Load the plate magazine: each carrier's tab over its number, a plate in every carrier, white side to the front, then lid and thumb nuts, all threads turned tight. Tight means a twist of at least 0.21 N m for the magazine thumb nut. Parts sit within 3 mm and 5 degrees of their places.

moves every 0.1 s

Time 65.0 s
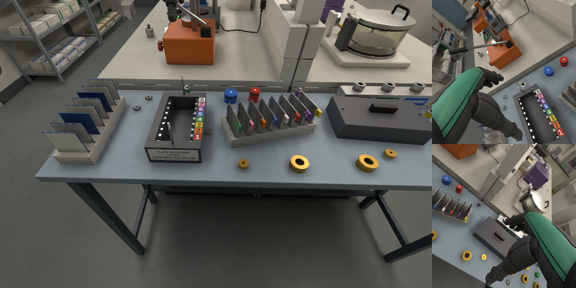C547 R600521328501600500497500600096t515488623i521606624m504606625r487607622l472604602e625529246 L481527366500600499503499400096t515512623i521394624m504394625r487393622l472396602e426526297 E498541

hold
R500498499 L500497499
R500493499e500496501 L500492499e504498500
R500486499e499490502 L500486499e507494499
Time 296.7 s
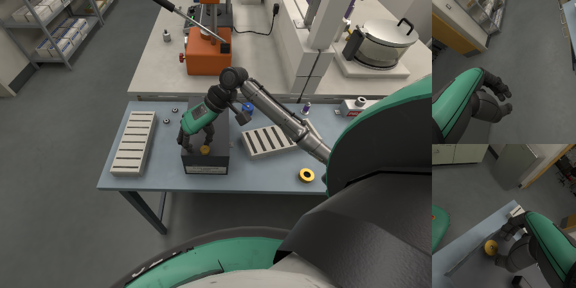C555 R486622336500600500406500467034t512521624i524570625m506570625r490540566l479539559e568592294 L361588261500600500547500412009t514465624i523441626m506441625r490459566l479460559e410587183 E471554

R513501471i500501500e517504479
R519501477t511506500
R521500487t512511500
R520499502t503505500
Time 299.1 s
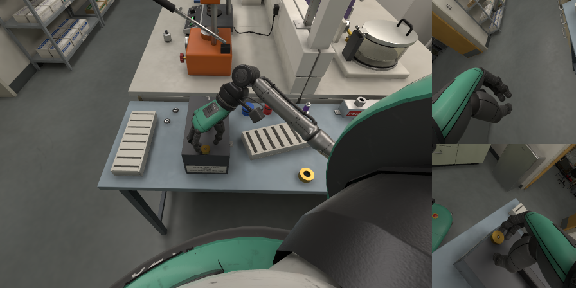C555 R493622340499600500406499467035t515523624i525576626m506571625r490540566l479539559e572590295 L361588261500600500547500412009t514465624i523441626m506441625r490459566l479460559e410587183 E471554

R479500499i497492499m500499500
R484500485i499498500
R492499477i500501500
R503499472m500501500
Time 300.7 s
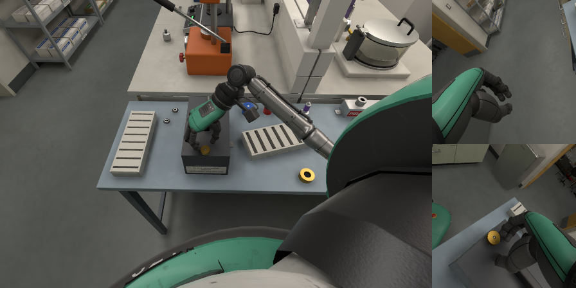C555 R491623338500600499406500467031t515523624i524570625m506568624r490540566l479539559e571590293 L361588261500600500547500412009t514465624i523441626m506441625r490459566l479460559e410587182 E471554

R503500482
R504500489i501502500
hold
R500501501
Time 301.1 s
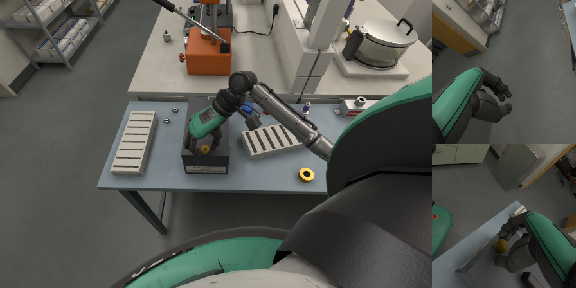C555 R491623334499600500406500467033t515523624i524571625m506571625r490540566l479539559e573591292 L361588261500600500547500412009t514465624i523441626m506441625r490459566l479460559e410587183 E471554

hold
hold
hold
R501499499
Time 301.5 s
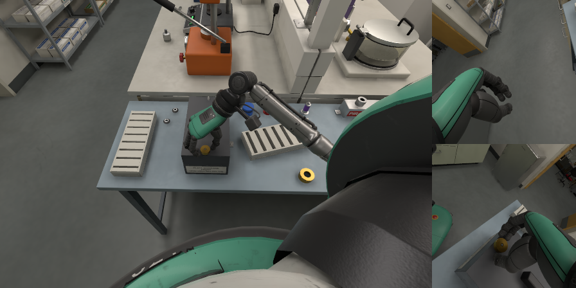C555 R491623334500600500406499467033t515523624i524571625m506571625r490540566l479539559e573591291 L361588261500600500547500412009t514465624i523441626m506441625r490459566l479460559e410587183 E471554

R501498499
R501499500
hold
hold
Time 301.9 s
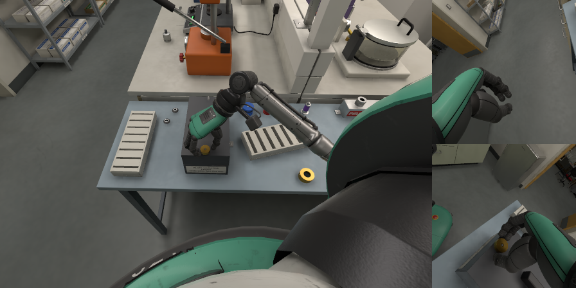C555 R492623334500600500406499467033t515523624i524571625m506571625r490540566l479539559e574591291 L361588261500600500547500412009t514465624i523441626m506441625r490459566l479460559e410587183 E471554

hold
R499500500500500499500t500504500i500496500m500495500
R499501501
Rt500504500m500495500
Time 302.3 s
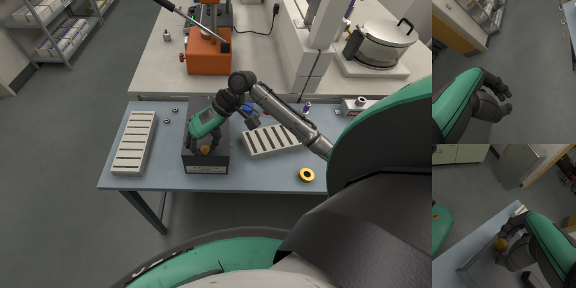C555 R491623334500600500406500467026t515526624i524568625m506567625r490540566l479539559e573591292 L361588261500600500547500412009t514465624i523441626m506441625r490459566l479460559e410587183 E471554

Rt500503500i500496500m500495500
Rt500503500m500495500
R500499500500501500500t500499500i500496500m500499500
R500499500500505500500t500505499i499499500m500497499
R500499500500510500500t501518495i498493498m500491496r500500498l500500498
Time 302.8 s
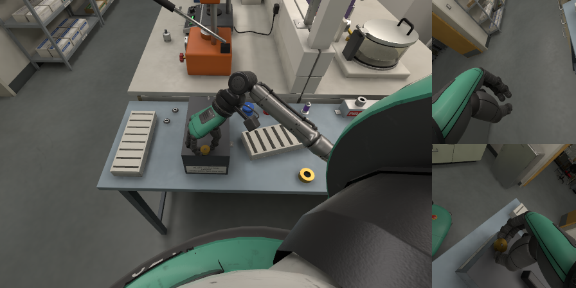C555 R491623334500600500404500472023t515527624i524565625m506564626r490540566l479539559e574591291 L361588261500600500547500412009t514465624i523441626m506441625r490459566l479460559e410587183 E471554

R501499500500516500500t503528490i498488496m499486494r500500497e503505486
R501499500500520500500t502522493i499490497m499489495l501500497
R500499501500523499500t503522493i499490497m499488495r500500497
R500499501500523499500t505524492i498488496m500486494r500500497l501501498
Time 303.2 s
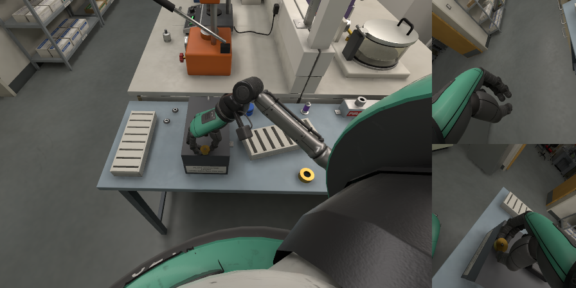C555 R491623334501600499400501500019t512529624i524564625m506563625r490540562l479539556e575593285 L361588261500600500547500412009t514465624i523441626m506441625r490459566l479460559e410587183 E471554

R501499501501523500500t507528490i497487496m500484493l500500498
R501499501501522500500t509530488i497486495m500483492r500500497l500500498
R501499501500519500500m499483492l500500498
R501499501500514499500t512530488r500501497l500501498
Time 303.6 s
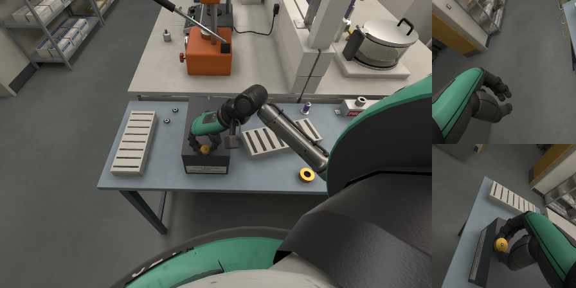C555 R492623334500600499404500528018t510530623i525563625m507564625r490540559l479540553e576595278 L361588261500600500547500412009t514465624i523441626m506441625r490459566l479460559e410587183 E471554

Rm498482492l500501498
R501499501500503500500
R501499501500501500500t513530488r500501498l500501499
hold
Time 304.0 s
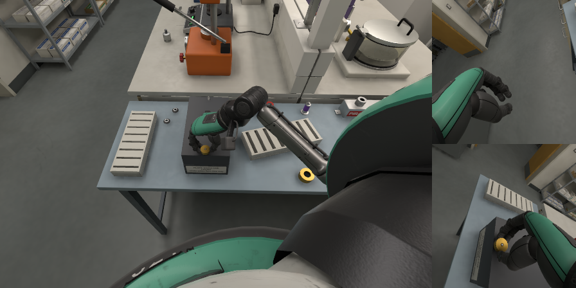C555 R492623334500600499405500532018t510530624i525563625m507564625r490541557l478541552e576595276 L361588261500600500547500412009t514465624i523441626m506441625r490459566l479460559e410587183 E471554

R501499501500501499500t514530488i496486495l500501499e497501497
R501500501500506500500t515530487r499501499e496503493
R501500501500511500500
R501500501500516499500
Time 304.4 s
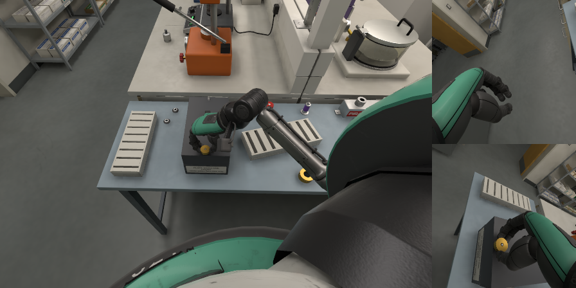C555 R492623334500600499409500541018t511530624i524564625m507564625r490542556l478542551e574596274 L361588261500600500547500412009t514465624i523441626m506441625r490459566l479460559e410587183 E471554

R501500501500521499500
R501500500500523499500t515531487r500501500
R501500498500523499500
R500500497500523499500t515530487i497482494m499487494e483507479
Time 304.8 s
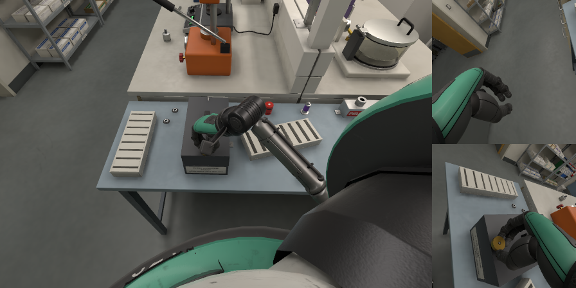C555 R492623335500600500427500568014t514532623i524566625m506556623r490543556l478542551e570599267 L361588261500600500547500412009t514465624i523441626m506441625r490459566l479460559e410587182 E471554

R498500495500522500500t513529487i497481493m499493497
R497500495499518500500
R495500495499513500500i497479492m500501501
R495499496499507500500
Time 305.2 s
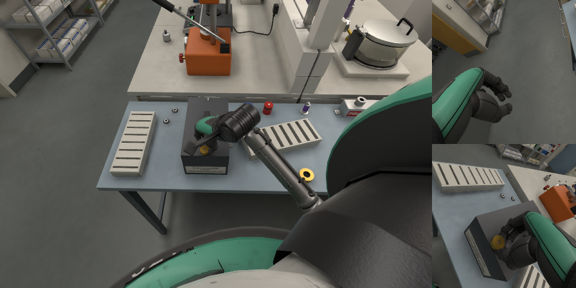C555 R493623335500600500445500583009t512534622i523566625m505551621r490543556l478542551e564601260 L361588261499600500547500412009t514465624i523441626m506441625r490459566l479460559e410587182 E471554

Rm500503501
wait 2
R494500496t508513496i499489497m500500501
R494501496t500499500i500499500m500499500
Ri500501500m500501500
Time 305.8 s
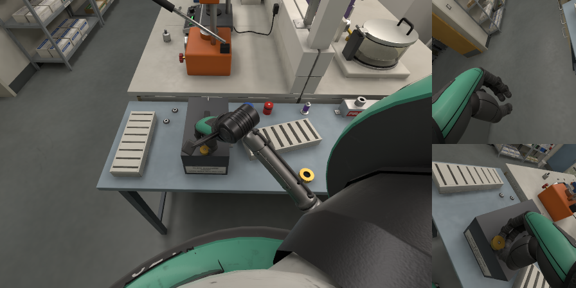C555 R493623335500600500446500584011t511533623i523566626m505552621r490543556l478542551e564601260 L361588261500600500547500412009t514465624i523441626m506441625r490459566l479460559e410587182 E471554

R495501496500498500500t501499500i500502500m500502500
R495501496500491500500t502499500i500502500m500503500
R496501496499482500500t502498500i500503500m500504501
R495501497499473500500t504490501i500509500m501516503r500498503l500499503
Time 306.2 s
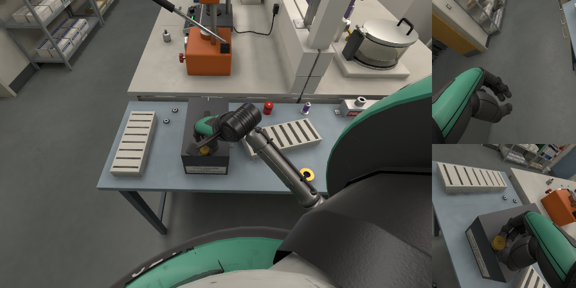C555 R493623335500600500437500578015t511531623i523569626m505553621r490543556l478542551e567600262 L361588261500600500547500412009t514465624i523441626m506441625r490459566l479460559e410587183 E471554

R495501497499466500500t504488501i501511500m501520504r500497504
R495500497499463500500t503492501i501511500m502524504r500499505l501498506
R498500499500462500500m501512502r500499503l500499503
R499500500500461501500m500502501l500500503
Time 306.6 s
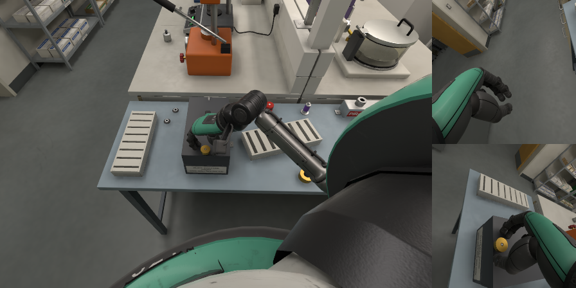C555 R492623335501600500408501538043t515521624i523581625m507577625r490541561l478540556e575596275 L361588261500600500547500412009t514465624i523441626m506441625r490459566l479460559e410587183 E471554

R500500500499462501500i500497500m500496501r500500502l500500502e504489532
R500499500499463501500i500494500m500496500r500500502
R499499499499464501500i500493500m500497500r500500502
R499499500500471501500i500494500r500500502l501500501
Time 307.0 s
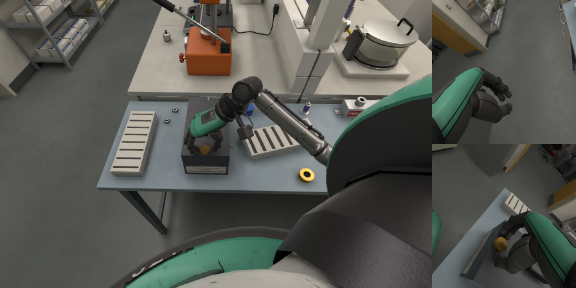C555 R491623334501600500401501486038t515521624i524576625m506573625r490540563l478540558e575591288 L361588261500600500547500412009t514465624i523441626m506441625r490459566l479460559e410587183 E471554

R500499500500479501500i500497500m500500499r500500502
R500500499500488500500m500501500r500500502
Rl500499501
R500500500
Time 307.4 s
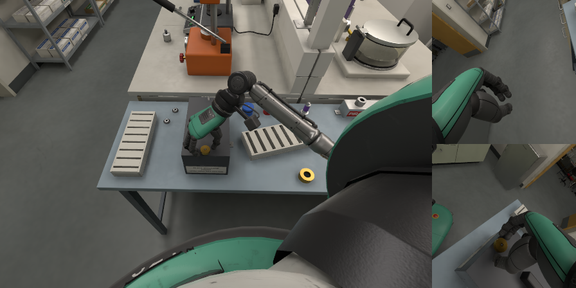C555 R491623334501600500406501467037t515521624i523573625m506573625r490540566l479540559e574590292 L361588261500600500547500412009t514465624i523441626m506441625r490459566l479460559e410587183 E471554

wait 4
R500500500
hold
hold
Rt500504501i500495500m500495500
R500500500499500500500
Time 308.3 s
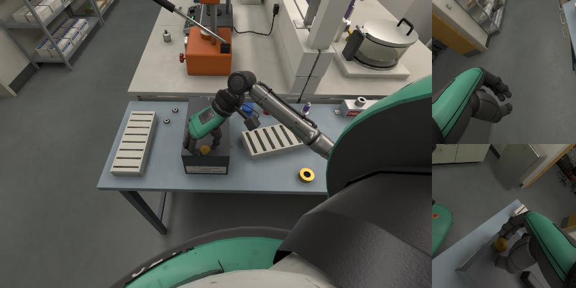C555 R491623335501600500406501467035t515522624i523572626m506572625r490540566l478539559e574590292 L361588261500600500547500412009t514465624i523441626m506441625r490459566l479460559e410587183 E471554

Rt500504500i500495500m500495500
Rt500505500i500495500m500495500
Rt500505500i500495500m500495500
R500499500500501500500t500505500i500495500m500495500
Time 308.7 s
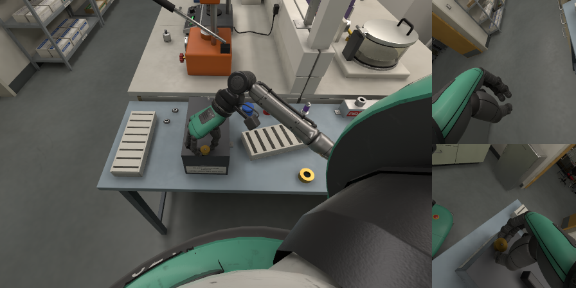C555 R491623335501600499406500467024t515527625i524566626m506565625r490540566l478539559e574590293 L361588261500600500547500412009t514465624i523441626m506441625r490459566l479460559e410587183 E471554

R500499500500505500500t500499500i500499500m500495500
R500499500500510500500t500507498i500496499m500497499
R500499500500516500500t502520494i499490497m500492496r500500498l501501498
R501499500500520500500t504532488i498485495m499487493r500500497e505506482
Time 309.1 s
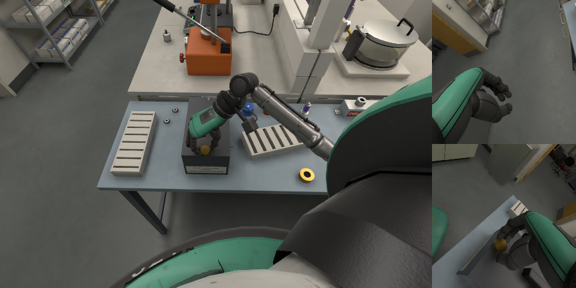C555 R491623335500600499402500480021t514528624i524564626m507563626r490540565l479539559e575591290 L361588261500600500547500412009t514465624i523441626m506441625r490459566l479460559e410587183 E471554

R501499500500523500500t505533487i497484494m499485493l501501497
R500499500501523500500t506533487i497483494m499484493r500500497
R500499500501523500500t508532487r500500497l500500498
R500499501500522499500t511532487l500500498
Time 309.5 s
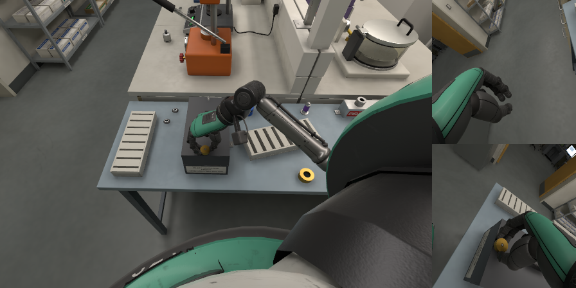C555 R491623334500600500401500512018t508530624i525562625m507563625r490540562l479540556e577593282 L361588261500600500547500412009t514465624i523441626m506441625r490459566l479460559e410587183 E471554

R501499501500519499500t513532487r500500497l500500498
R501499501500514500500
R501499501500508500500t517532487m499483492r500501497l500501498
hold
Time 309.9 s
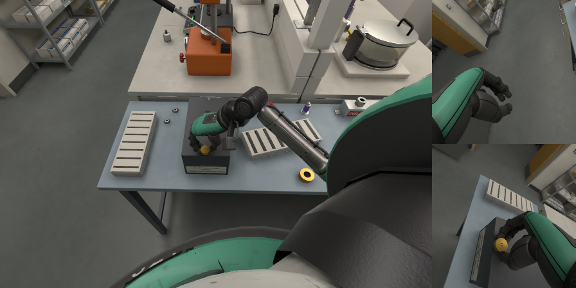C555 R491623334500600499405500532016t507531623i526562625m507563625r490540559l479540554e577595277 L361588261500600500547500412009t514465624i523441626m506441625r490459566l479460559e410587183 E471554

Rt517531487i495484494r500501498l500501498
hold
Rt518532486i495483493m498484492r500501499l500501498
R501499499500505499500
R501499499500511499500
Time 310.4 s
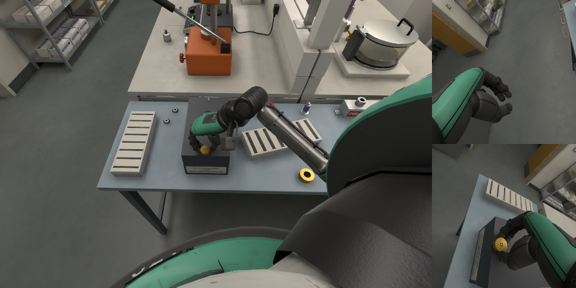C555 R492623334500600499406500534017t509531623i524563625m507562625r490542557l478542551e576595276 L361588261500600500547500412009t514465624i523441626m506441625r490459566l479460559e410587182 E471554

R501500499500517500500t519532486i496481493r499501499e492508483
R500500498500521500500
R499499495500523500500t519531486i497480492m499490495
R498499493500524500500i498479492m499495498r500501500
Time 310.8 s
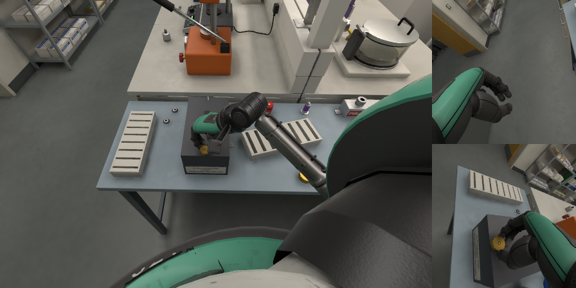C555 R492623335500600500419500558011t511533623i523565626m506554622r490543556l478542551e573598269 L361588261500600500547500412009t514465624i523441626m506441625r490459566l479460559e410587182 E471554

R497499493500524499500
R496499493499522499500i497477491m500499500
R495500493499518500500t517526488i497478492m500498499
R495500493499513500500t508528488i497479493m500495498
